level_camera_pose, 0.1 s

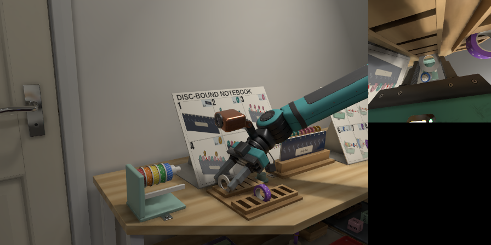R 114 329 709, -69 59 -41, 51 0 -86, 50. Base. Camera 371, 0 22 97, 100 0 0
R529582427431559459551500414050 B500500500

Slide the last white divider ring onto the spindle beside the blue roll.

R528580427431559459551500414048
